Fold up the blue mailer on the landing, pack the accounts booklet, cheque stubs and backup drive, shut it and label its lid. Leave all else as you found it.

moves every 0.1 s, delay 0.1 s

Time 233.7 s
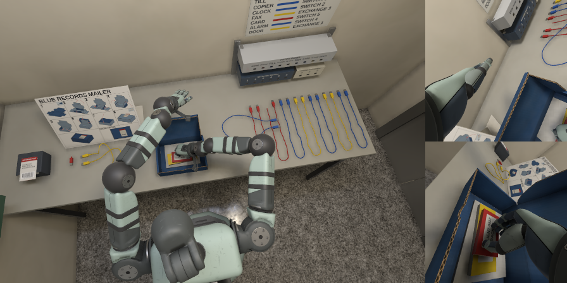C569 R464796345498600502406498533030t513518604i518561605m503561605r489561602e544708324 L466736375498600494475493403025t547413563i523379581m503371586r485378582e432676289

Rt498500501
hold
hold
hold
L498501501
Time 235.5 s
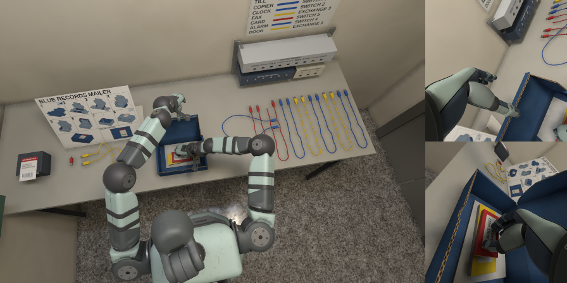C569 R464796345498600502406498533030t513518605i518561605m503561605r489561602e544708324 L466735375498600494475494403081t519507604i518414605m503409605r489407601e432676289

R501499499 L499502502t496491501i500505500m500508500r500508501
R501488494t499499500 L498502504t499490501i500508500m500510501r500510500
R502475487 L499501503i500506499m500506501r500511500
R511470483498502502500 L500501501t500495500m500506500r500505500
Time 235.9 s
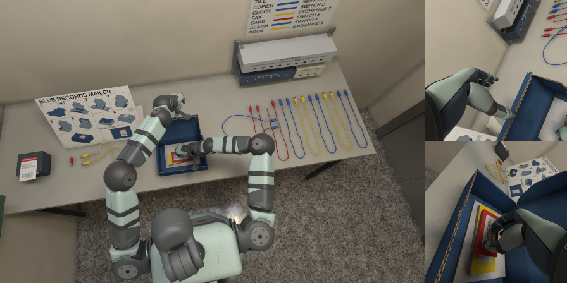C569 R464794344499600502406498533031t512518605i518561605m503561605r489561602e544706323 L465736377498600494475494403070t513502604i518421607m504417605r489416602e433677290

R527473483494504503500t501501500 L499502500i500498499m500505500r500504500
R541480489490507505500e550497486 L499503501t500499500i500498500m500500499
R550489497488509506500e557507482 L500505502t500492500i500504500m500501500
R554495501487509506500e556511478 L500506501t499500500i500502500m500501500
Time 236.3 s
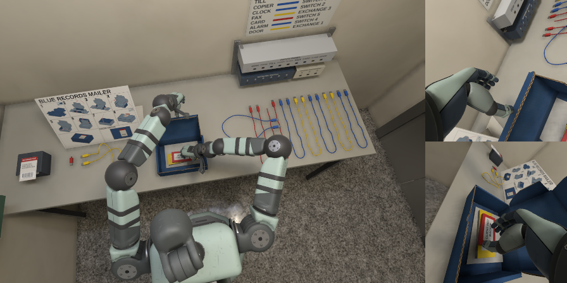C569 R475783338493600494408496540030t512518605i518561605m503561605r489561602e559700318 L465737378498600494475494403061t513497604i518423606m504423605r489423602e433678291

R555496502486510506500e552514474 L499505500t500501500
R553496501486510506500e547513471 L500504491
R551497501486510506500e540513470 L502505477t500502500m500501500
R538499508487509508500 L503504468
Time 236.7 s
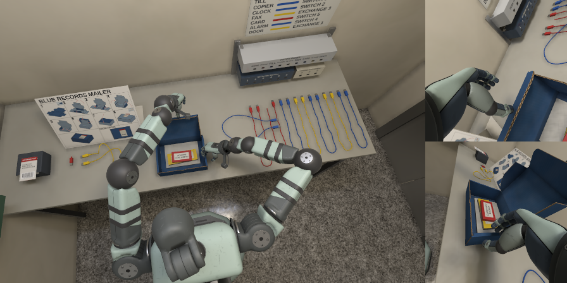C569 R499781338481595475416497554030t513518605i518561605m503561605r489561602e584705306 L466740378498600494475494403059t513496605i518425606m504424605r489424602e432679291

R518504520488509510500 L503504466
R504510529488509510500 L503505467
R496512533488509511500 L503507469t500502500
R494512533489509512500 L503509469
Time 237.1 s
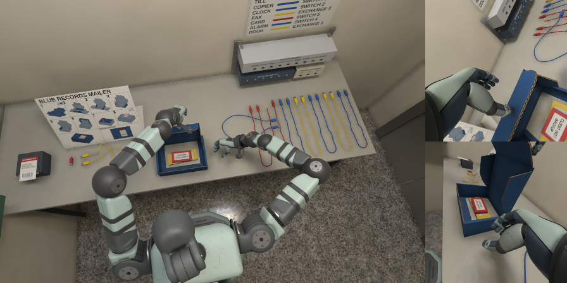C569 R509783345463585462424497565030t513518605i518561605m503561605r489561602e589711303 L467742364498600495475494403059t512496605i518425606m504424605r489424602e426672284

R494511532489509512500 L503511469
R495511531489510512500 L504513469e491497495
R494511531489510512500 L504515470e492499498
R493512532489509512500 L503518472501500499500
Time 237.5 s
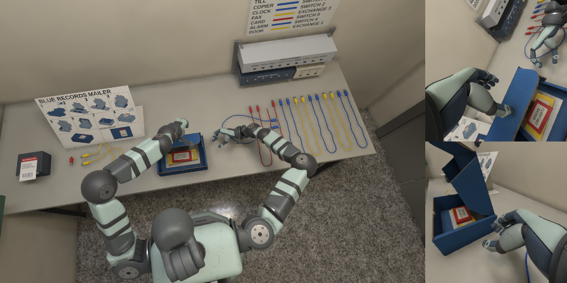C569 R507787360443569455435496576030t513518605i518561605m503561605r489561602e583721310 L469747351498600494475494403060t512497605i518425606m504424605r489424602e422668280

R492512533490509512500 L502521474503500499500t501501500
R484514532492508509500 L502523476504500499500
R471516530495505505500 L502525479504500499500
R458514521 L502527481505500499500
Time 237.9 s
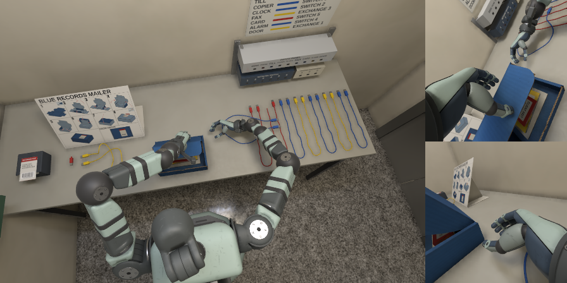C569 R503793375428551453445499584030t513518605i518561605m503561605r489561602e571736316 L470756340499600498475498403060t512497605i518425606m504424605r489424602e420668279

R450509507 L501529483506500499500
R451505496500501500500 L501522487504500499500
R456503490 L500510493502500499500t500498500r500501500
R467501488 L500503498t500491500i500504500m500502500r500505500
